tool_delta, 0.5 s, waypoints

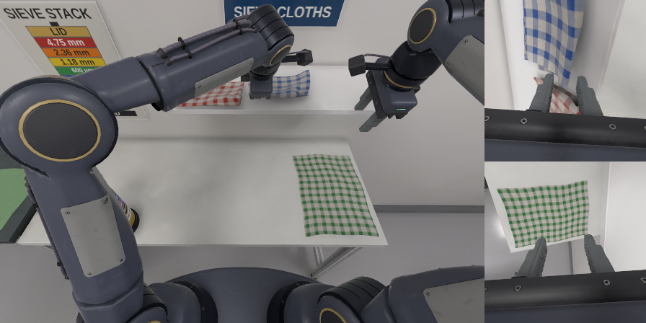R 284 336 395, -1 96 27, 0 -27 96, 49. L 41 338 512, 0 81 58, 0 58 -81, 30. Base. Head 0 52. Camera 748, 0 79 61, 100 0 0

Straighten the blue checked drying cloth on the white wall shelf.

R498499500501500500500 L500500526500500500500 B500500500
